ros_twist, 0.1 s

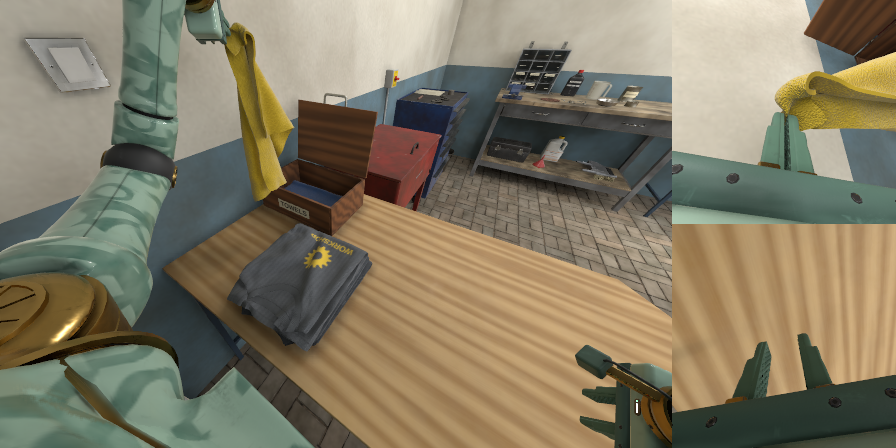R 424 -240 945, 31 2 -95, 95 0 31, 30. L 512 580 1402, 71 60 -35, -27 -22 -94, 3. Base. Head 34 40. Camera 135 48 1389, 63 43 -64, 56 -83 0

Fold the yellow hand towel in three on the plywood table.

right_twist: {linear: {x: 0.000, y: 0.000, z: 0.000}, angular: {x: 0.00, y: 0.00, z: 0.00}}
right_gripper: {position: 0.030}
left_twist: {linear: {x: 0.000, y: 0.000, z: 0.000}, angular: {x: 0.00, y: 0.00, z: 0.00}}
left_gripper: {position: 0.002}
cmd_vel: {linear: {x: 0.000, y: 0.000}, angular: {z: 0.00}}
head: {pan: 0.00, tilt: 0.00}
